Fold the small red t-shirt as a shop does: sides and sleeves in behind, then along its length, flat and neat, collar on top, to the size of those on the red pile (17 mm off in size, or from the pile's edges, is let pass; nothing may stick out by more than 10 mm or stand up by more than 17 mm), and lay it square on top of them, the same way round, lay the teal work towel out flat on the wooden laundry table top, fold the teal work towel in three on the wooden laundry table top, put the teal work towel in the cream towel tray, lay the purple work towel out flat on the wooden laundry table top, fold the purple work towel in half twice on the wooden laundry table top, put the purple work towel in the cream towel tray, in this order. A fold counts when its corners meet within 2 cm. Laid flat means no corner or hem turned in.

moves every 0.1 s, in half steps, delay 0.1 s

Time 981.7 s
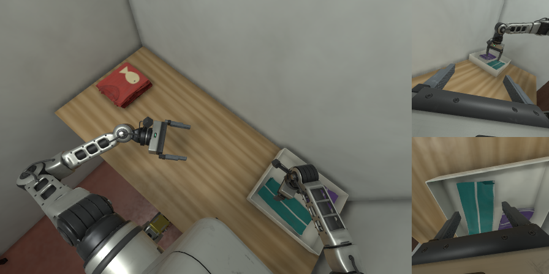C569 R591699268509599490556503583091e592628204 L493665305598517493492500400110e379661270

R516500479495480506494
R517500477495478506500
R519500476495476506495
R519502476495474509500
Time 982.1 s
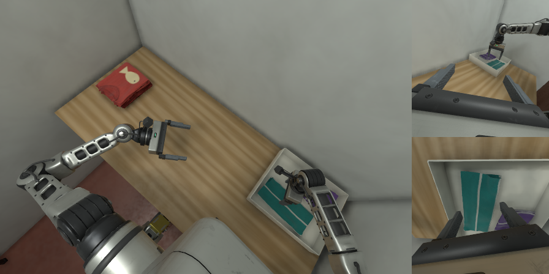C569 R595699263507599487542509590080e593628200 L493665305598517493492500400110e379661270

R520502474494472511495
R519502472494470511500
R522502471494470511495
R523502469494470511500
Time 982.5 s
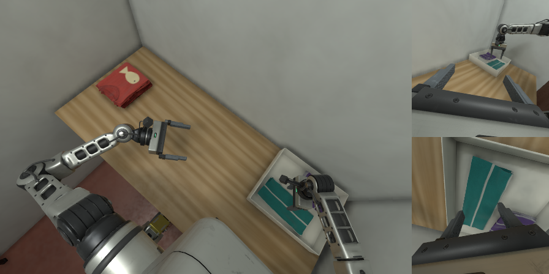C569 R599699257503599484521515597070e595628196 L493665305598517493492500400110e379661270

R523502469494468511495
R525504470494468511500e504494484
R525504470494468511495
R525502470496468512500
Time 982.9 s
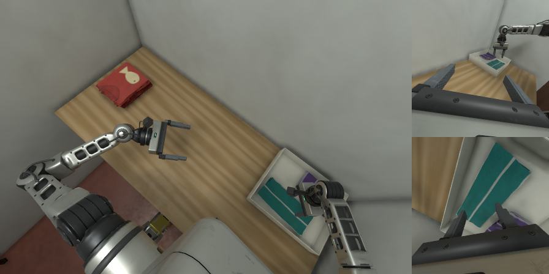C569 R605700251499598481496519598060e596628193 L493665305598517493492500400110e379661270

R524504467495468513496
R526506468495468513500
R525506470495468513496
R522508471497468514500
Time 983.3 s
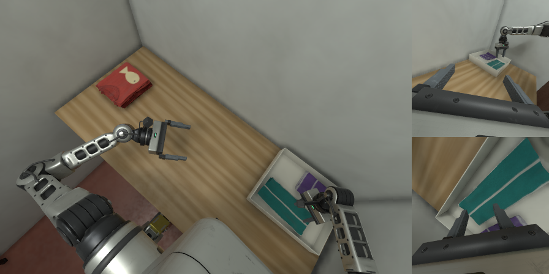C569 R610701244495597477470521593052e597629189 L493665305598517493492500400110e379661270

R522508471498470512496
R522510471498470512500
R523510474498472512500
R521512477498474512500
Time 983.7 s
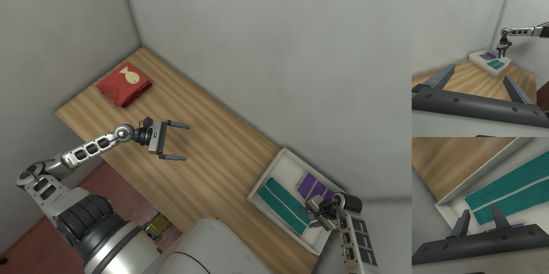C569 R614703238491596474450519585048e597630187 L493665305598517493492500400110e379661270

R519512476499474511495
R518512478499476511500
R517510480499480511500
R514510482500480509500
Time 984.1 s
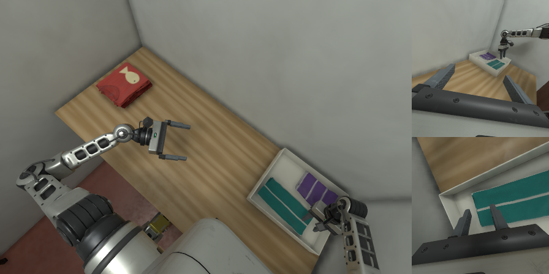C569 R619705233488595470432514572043e597632186 L493665304598517493492500400110e379661270

R513508484500482509497
R513508484500486509500
R511506488499488506500
R505504494501492503500
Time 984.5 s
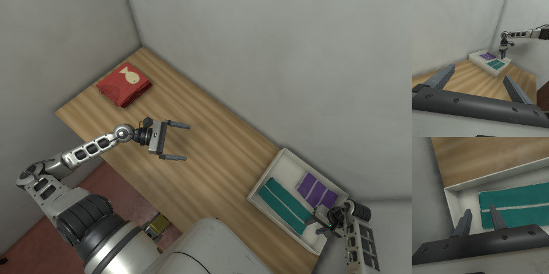C569 R622707229485594469423509563040e597633187 L493665305598517493492500400110e379661270

hold
R500500500500500500500
hold
R499498502500500500505
R495484506501502498500
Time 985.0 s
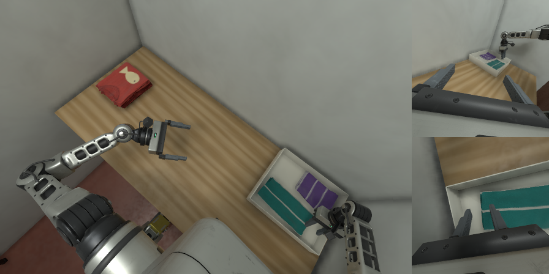C569 R622708229485594468421508561040e597633187 L493665305598517493492500400110e379661270

R486468513502506496508
R481458519504508497500
R477454522504508497508
R471452525504508497500
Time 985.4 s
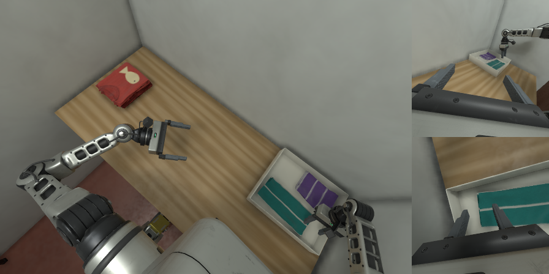C569 R620702231486594470424508564053e597631185 L493665305598517492492500400110e379661270

R465454532504510497508
R460456538505510496500
R455456542505510496509
R451456546506512497500
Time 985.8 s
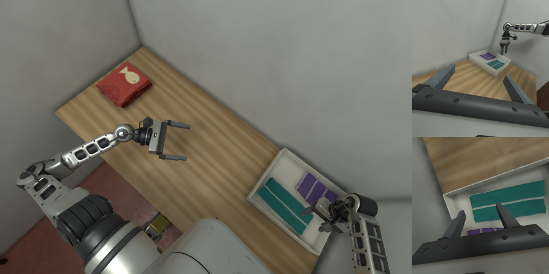C569 R613692238487596474428508569069e598626185 L493665305598517493492500400110e379661270

R447456549506512497508e495474518
R443456552506512497500
R442458555506512497508
R438462558508510497500
